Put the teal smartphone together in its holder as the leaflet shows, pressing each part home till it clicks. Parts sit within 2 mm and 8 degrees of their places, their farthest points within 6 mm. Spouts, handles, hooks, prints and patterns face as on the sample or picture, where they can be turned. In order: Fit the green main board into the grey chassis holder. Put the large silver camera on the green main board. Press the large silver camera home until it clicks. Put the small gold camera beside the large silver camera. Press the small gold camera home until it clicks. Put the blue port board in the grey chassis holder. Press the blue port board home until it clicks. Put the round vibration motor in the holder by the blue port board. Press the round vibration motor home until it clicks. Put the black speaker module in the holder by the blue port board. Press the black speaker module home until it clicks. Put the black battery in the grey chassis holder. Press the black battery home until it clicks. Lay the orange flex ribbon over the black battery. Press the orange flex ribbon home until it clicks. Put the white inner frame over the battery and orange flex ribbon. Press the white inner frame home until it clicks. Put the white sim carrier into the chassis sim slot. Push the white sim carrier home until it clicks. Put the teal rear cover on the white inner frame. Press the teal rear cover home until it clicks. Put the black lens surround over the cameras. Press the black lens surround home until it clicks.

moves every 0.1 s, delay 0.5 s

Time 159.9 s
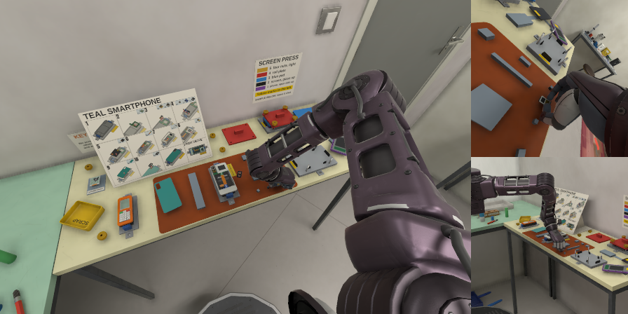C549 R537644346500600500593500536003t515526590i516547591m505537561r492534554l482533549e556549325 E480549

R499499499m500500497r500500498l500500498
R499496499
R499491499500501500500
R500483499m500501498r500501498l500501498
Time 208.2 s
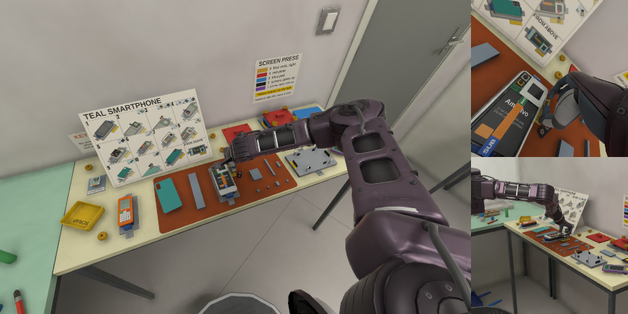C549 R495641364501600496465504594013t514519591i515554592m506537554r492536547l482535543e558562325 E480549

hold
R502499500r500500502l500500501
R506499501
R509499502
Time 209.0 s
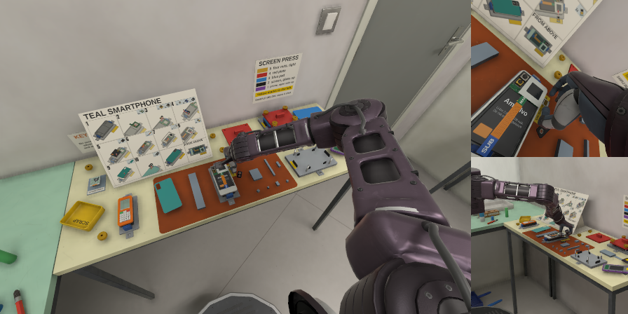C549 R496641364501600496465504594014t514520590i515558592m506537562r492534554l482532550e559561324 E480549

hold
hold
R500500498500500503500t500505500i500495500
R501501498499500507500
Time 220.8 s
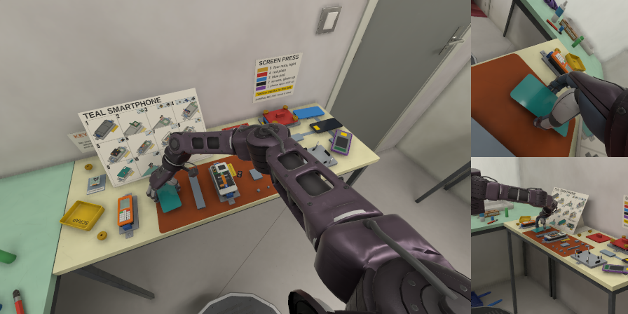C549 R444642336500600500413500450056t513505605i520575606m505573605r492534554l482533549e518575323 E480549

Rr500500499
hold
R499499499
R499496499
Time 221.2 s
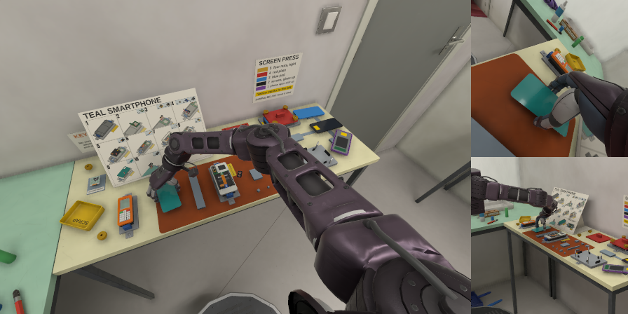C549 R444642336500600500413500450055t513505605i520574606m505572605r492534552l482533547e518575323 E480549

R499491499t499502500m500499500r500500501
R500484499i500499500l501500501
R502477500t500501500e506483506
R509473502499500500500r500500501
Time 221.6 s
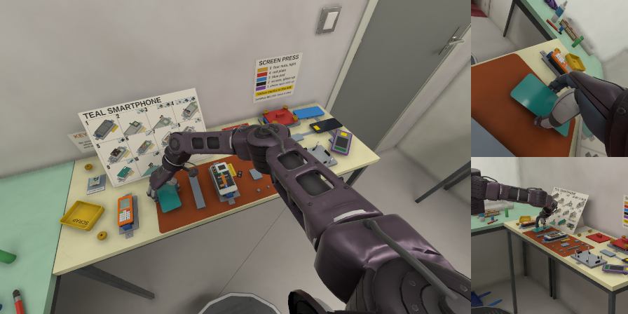C549 R444642336500600500413500450054t513506605i520574606m505571605r492534551l482534546e518575323 E480549

R519473505499501500500r500500501l500499501
R534483509500503500500i500500499r500500502
R545493512500505500500t500501500l500500501e545491505
R551499514500505500500l500500501e546496502
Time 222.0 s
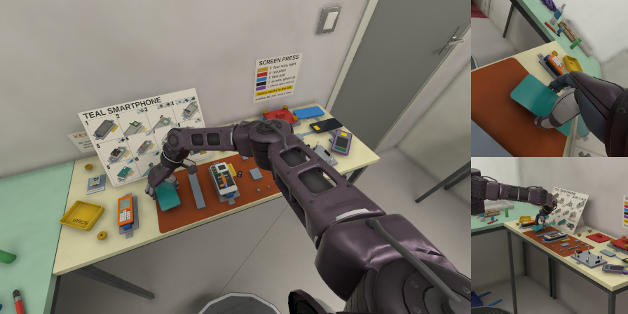C549 R444637336500600500413500450054t512506605i520574606m505571605r492534552l482534547e519573323 E480549

R551500514500505500500i500500501e544497499
R550501514500505500500e542498496
R549501513500505500500t501500500e540498494
R545503512500504499500i500499500e535500492
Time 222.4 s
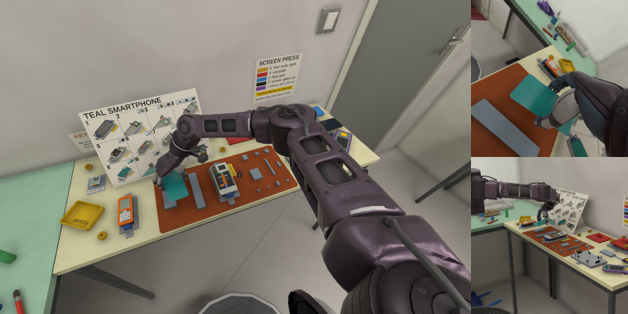C549 R457629340500600500411500454054t513505605i520574605m505571605r492534553l482533548e534565327 E480549

R538506510500503499500t500501500e526502493
R522510505t500503500i500498500m500499500
R508512501499501500500r500500499l500500499
R500508500
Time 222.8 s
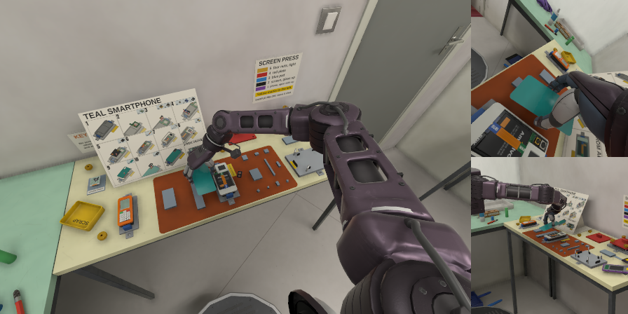C549 R476629346499600500408499460055t513505605i520575606m505571605r492534554l482533549e548564326 E480549

Rt500502500
Rt500501500
hold
Rr500500501l501500501
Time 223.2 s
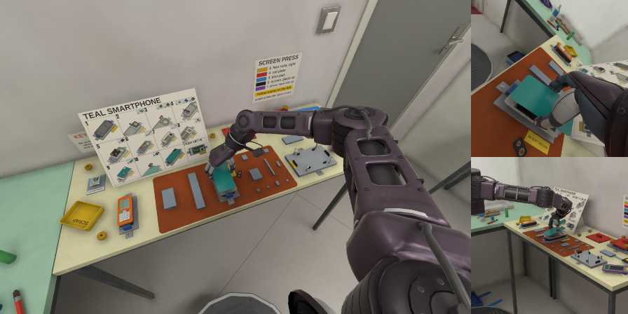C549 R489633349500600500407500464054t513506605i520574605m505570605r492534554l482533549e559566324 E480549

hold
R500499499
Rt500501500i500499500
hold
R500501499
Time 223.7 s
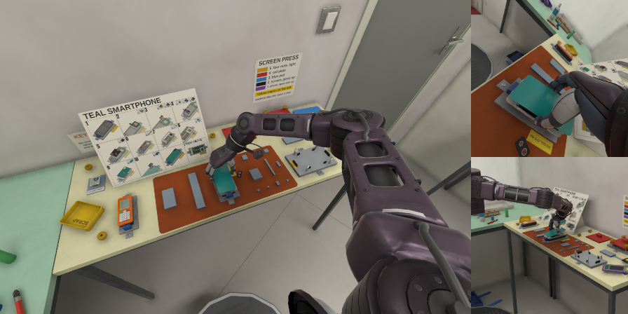C549 R489634349500600499407499464054t513506605i520574606m505570605r492534554l482533548e558566324 E480549

R500502500
R501503500
R501503500501500500500
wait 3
Rm500503500
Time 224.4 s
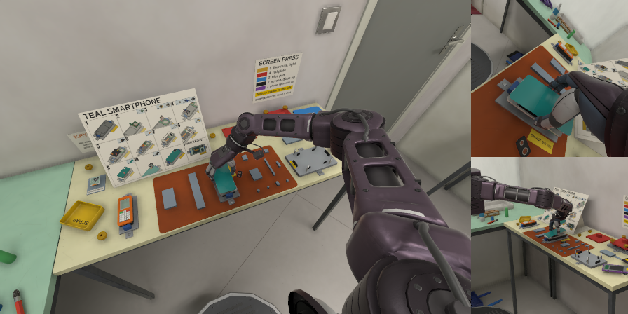C549 R489634350500600499407499464054t513506604i520574605m505570605r492534554l482533549e558567324 E480549

hold
hold
Rm501503500
Rm500503500
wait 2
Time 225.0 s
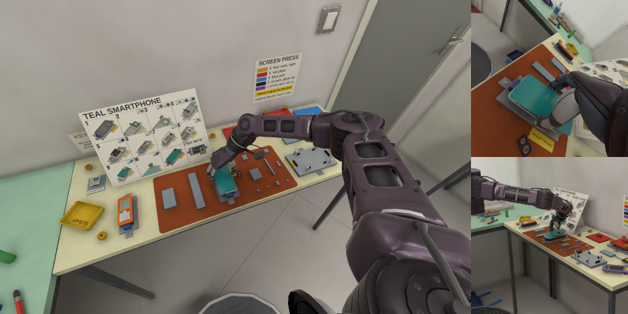C549 R489635350500600500407500464054t513506604i520574605m505572605r492534554l482533549e559567323 E480549

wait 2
R500502498500501499500
R500505498
R500505498500501500500
R500505499m500503500
hold
R500502499
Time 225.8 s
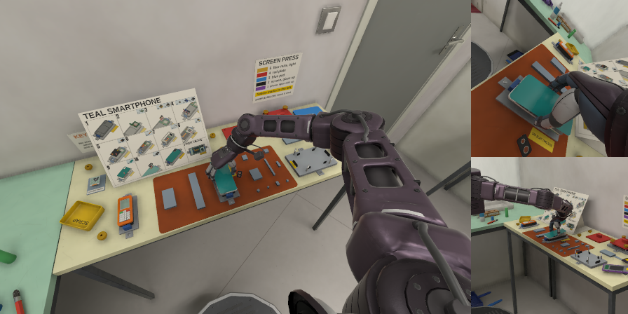C549 R489635350500600500407500464056t513506604i520574605m505575605r492534554l482533549e559567323 E480549

Rm500502500
Rm500501500
hold
hold
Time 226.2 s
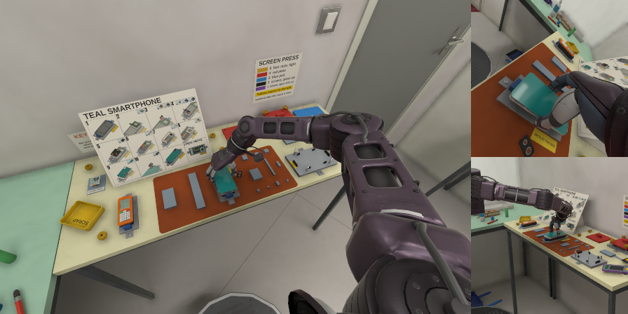C549 R489637350500600500406500465057t513506604i520575605m505576605r492534554l482533549e558568323 E480549

Ri500499500
Rt501500500i500499500
Rt500498500i500502500m500502500
Rt500495500i500504500m500505500
Rt500495500i500505500m500504500
Rt500494500m500500499
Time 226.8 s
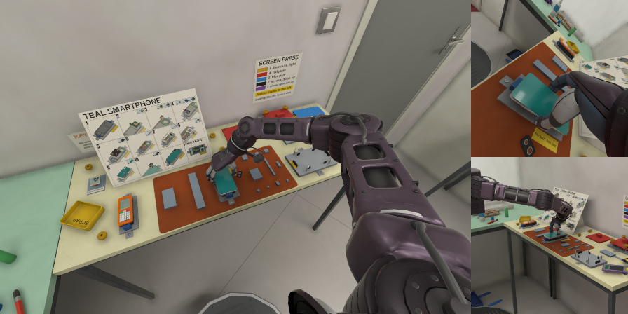C549 R490637350500600500406500465059t513506604i520575605m505579605r492534554l482533549e558568323 E480549

Rm500498500r500500501l500500501
hold
hold
hold
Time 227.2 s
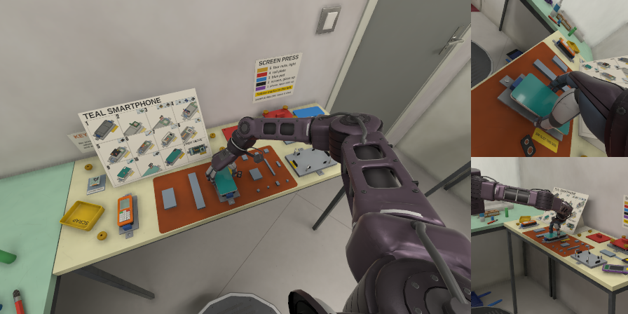C549 R490638350500600500406500465064t513503604i520578605m505582605r492534554l482533549e558568323 E480549

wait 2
R499498499
R499495499
R500492499
R500492499
R500494499
hold
R499498499
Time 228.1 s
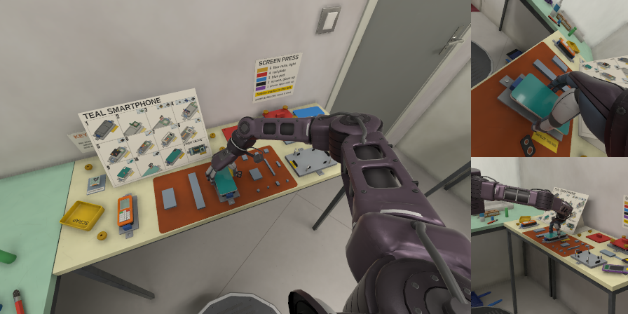C549 R489637350500600500406500465070t513498604i520581605m505581605r492534555l482533550e558568323 E480549

hold
hold
hold
R498498499t500512500i500488500m500488500
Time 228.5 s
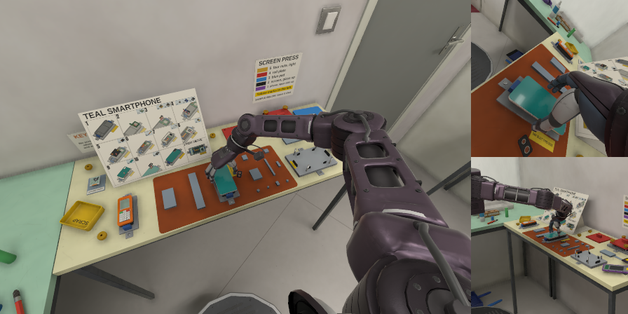C549 R490635350500600500406500465070t513498604i520581605m505581605r492534555l482533550e559567323 E480549

R497497500
Rt500512500i500488500m500488500
Rt500510500i500494500
Rt500504500i500495500m500495500
Rt500503500i500495500m500495500
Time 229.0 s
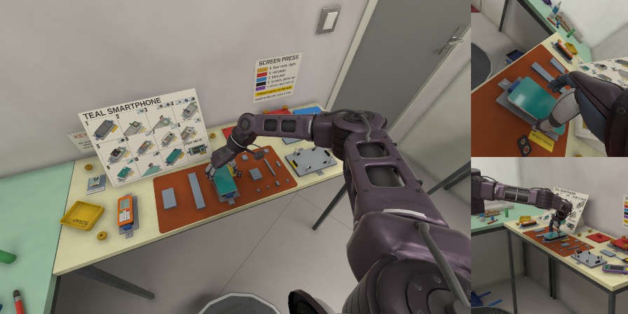C549 R489634349500600500406500465070t513498604i520581605m505580605r492534555l482533550e559567323 E480549

Rt500499500i500499500m500499500
Rt500504499i500498499m500498499r500500499l500500499
R499501499t500502500i500499500m500499500r500500501l500500501
R499502499t500504500i500497500m500497500r500499500l500500499
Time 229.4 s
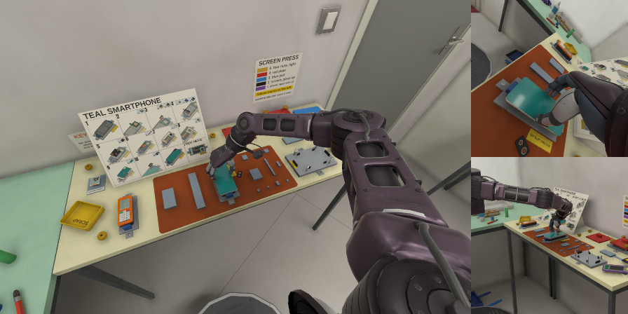C549 R489634350500600500406500465042t513513605i520567605m505567606r492534555l482533550e559566324 E480549

R499503499t500503500m500497500r500500499l500500499
R500503499t499500500i499500500m501500500r500500501l500500501
R500502499t500499500i500501500m500501500r500500501l500500501
R500502499t500498500
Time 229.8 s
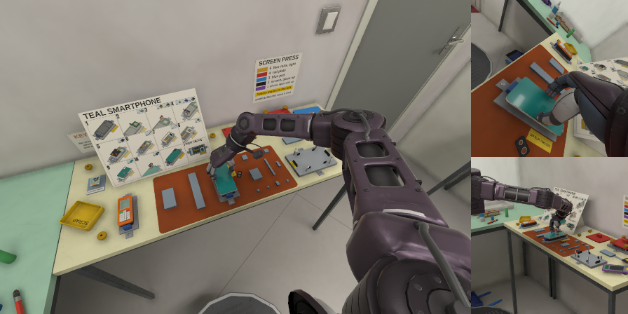C549 R489634350500600500406500465036t513515604i520564605m505564605r492534555l482533549e559566324 E480549

Rt500498500
R500502499500499500500m500502500
Rt500497500i500502500
hold
Rt499497501
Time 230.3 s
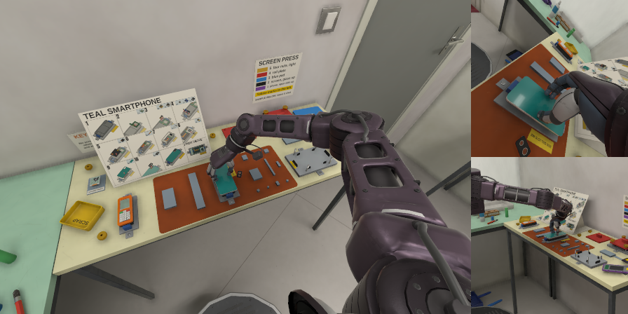C549 R489635350500600500406500465032t513517604i520562605m505562605r492534556l482533550e558567324 E480549

Rt499497501
Rt499497501i500502501
hold
Rm500500501
Rt499496500m500499500
hold
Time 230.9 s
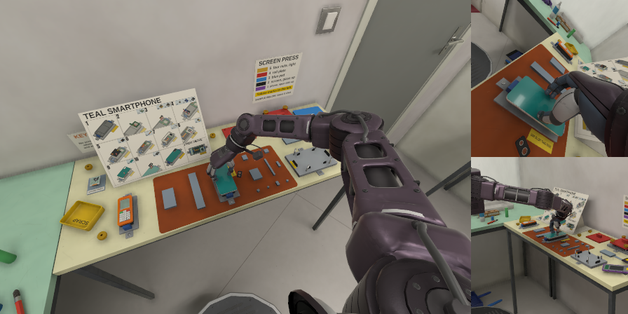C549 R489635350500600500407500464033t513517604i520562605m505563605r492534556l482533550e558567324 E480549

R500505499
R500508499
R500510499
R500512499i500502500
R501512499
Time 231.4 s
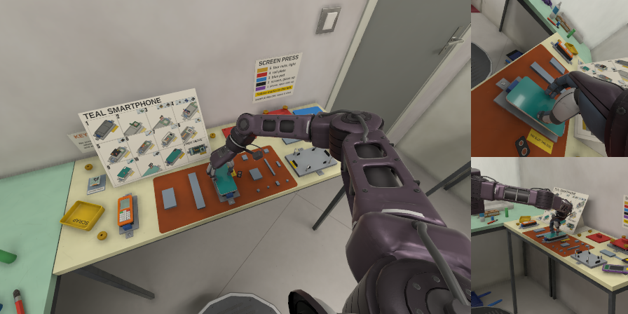C549 R489635350500600500407500464035t513516605i520563606m505564605r492534556l482533550e558567324 E480549

Rt500499500
hold
Ri500501500
Rt500504500i500499500m500498500r500500498l500500499
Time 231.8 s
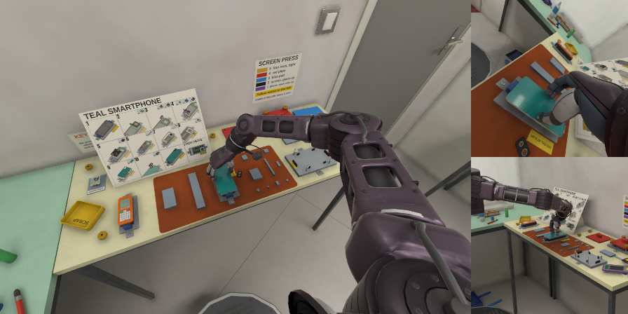C548 R488635350499600500407499465035t512515604i520562605m505563605r492534556l482533550e558568324 E480549

Ri500498500l500500498
R501511499
R501507499t500503500i500500501m500499500l501500499
R501502500t500500501i500502500m500502500r500500501l501500501e501497500
R501495499t500498500i500504500m500504500r500500502e502492501
R500489499t500496500e501492502
R499485499t500497500l500500501
R499486498
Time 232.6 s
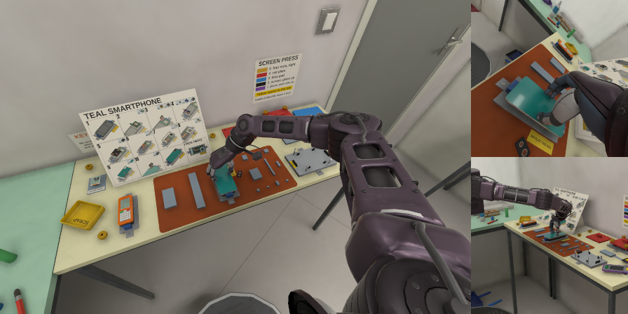C548 R488635351499600501406500465035t512514604i520562605m505562605r492534554l482533548e558568324 E480549

R500492499
hold
hold
hold
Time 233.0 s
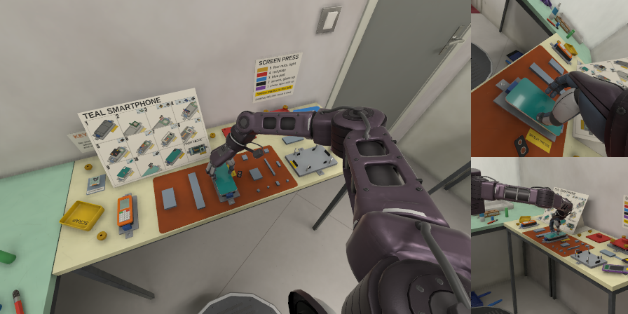C549 R489632350500600500407500464040t512513604i520566605m505566605r492534555l483533549e558565324 E480549

hold
hold
Rt500498500i499503501m500496499
Rt500491501i497511502m499486491
Rt500483500i495518500m499475476
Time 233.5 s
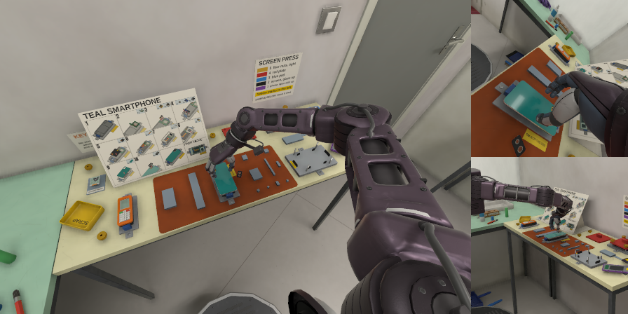C549 R489630350500600500407500464042t512512604i520566605m505566605r492534556l482533550e559564324 E480549

Rt501480499i495518498m500475464
Ri496512497m501486469
Rt500492498i497506498m501495481
hold
Rm500499496
Rt500506501i500495502
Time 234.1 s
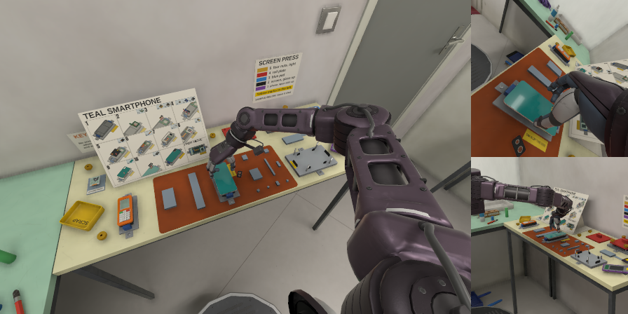C549 R489630350500600500407500464050t512501605i516580606m504546590r492534556l482533550e559564324 E480549

R500499499500503499500t501511498i500489497
R502499500500508500500t500515493i500489496
R504499501500516500500t500513488i500488488
R507499502500524500500t500511488i500489488
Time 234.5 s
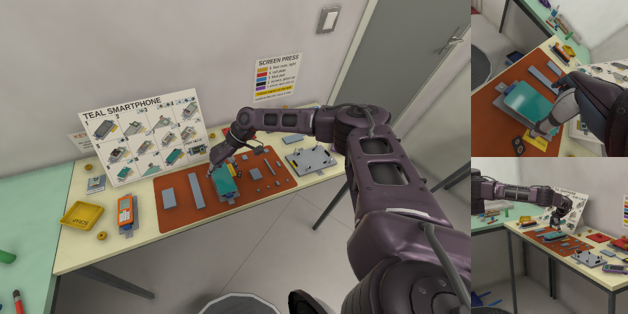C549 R489630350500600500407500464061t513489603i513589604m505537564r492534556l482533550e559564324 E480549

R508499503501530500500t500510493i500489492
R509499504501533500500t500502499i500499501r500500499e516481495
R509499503500533500500t500502499i501499500m500500498r500500498l500500498e510476497
R509499502500532500500t500501499i500498499m500500501r499500500l500500501e509485496
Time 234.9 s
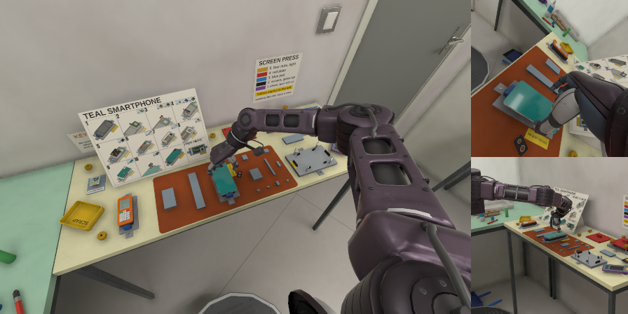C549 R490630350500600500404500472041t513503600i513577602m505537562r492534556l482533550e560563323 E480549

R508499502500532500500t500504498i501494496m500500499r500500499l500500499
R508500503500533500500i500496498m500500498r500501498l500500499
R509499504500535500500t500501500i500499500m500500501r500500501l500500501
R510499505501536500500l500500501
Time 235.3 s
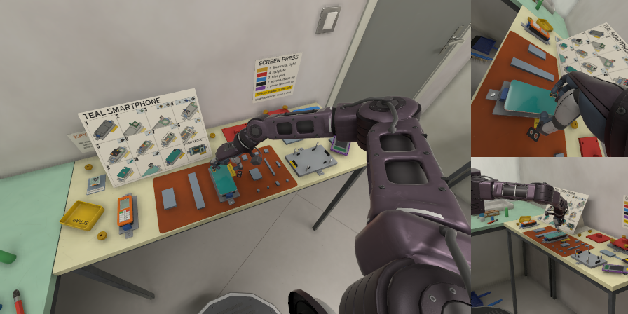C549 R494630352501600500402501521028t513511592i513568594m505537562r492534555l482533550e568556321 E480549

R509499506501535501500m500500502r500500502
R509499505501535501500
R509499504500535500500
R509499504500535500500
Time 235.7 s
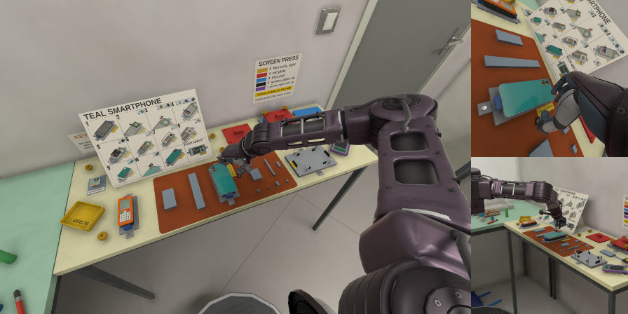C549 R497630353501600499418501558022t513515590i514563591m505537560r492534554l482533549e571556320 E480549

R508500504500534500500e487506506
R508501503501533499500e484502508
R507506502500526499500e484498508
R505512502500519500500e485498507
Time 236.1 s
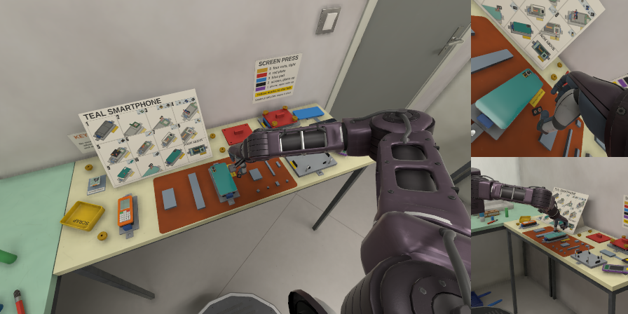C549 R501630355500600500457500590023t513514591i513564592m505537562r492534556l482533550e573562318 E480549

R503516501500511500500e488500505
R501515499e492501503
R500509499
R500503499
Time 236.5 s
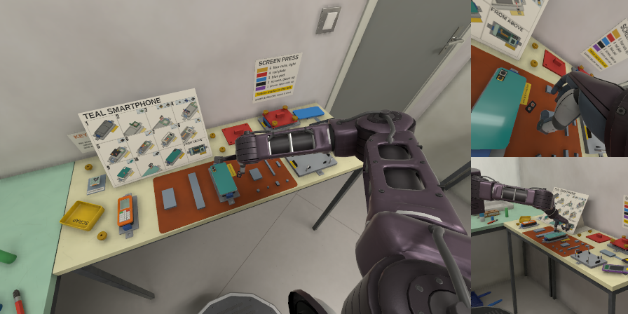C549 R505630357500600500504500600023t513514591i513564592m505537562r492534556l482533550e568564320 E480549

hold
hold
hold
hold
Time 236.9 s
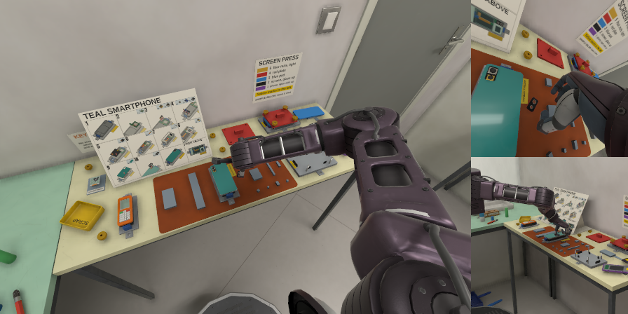C549 R506636358500600500517500598023t513514591i513564592m505537562r492534556l482533550e563564322 E480549

hold
R497505500
R494512501
R493518501501499500500
R493520500
R496518499
R498512499
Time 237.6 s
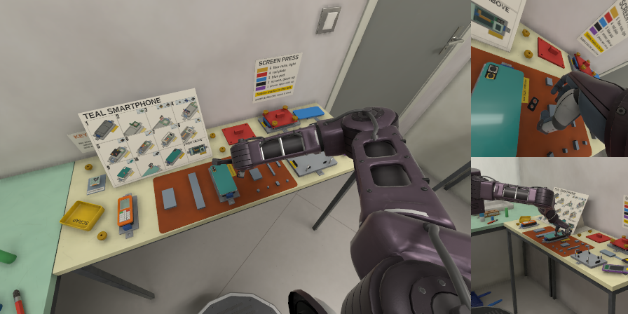C549 R506637358500600500517500599023t513514591i513564592m505537562r492534556l482533550e563564322 E480549

R500505500500500500500
Ri500501500
hold
hold
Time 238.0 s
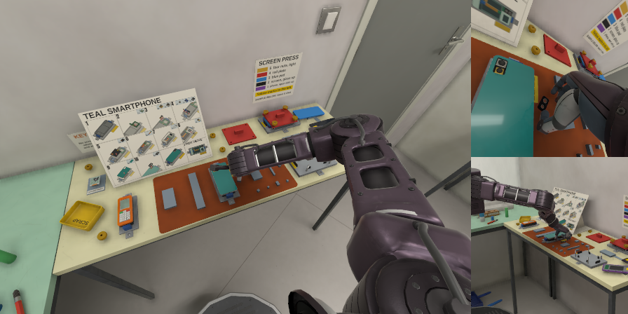C549 R504644358500600500516500599023t513514591i513564592m505537562r492534556l482533550e560569323 E480549

Rt501505500i501496501
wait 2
Ri500495500
Rt500502500i500495500
hold
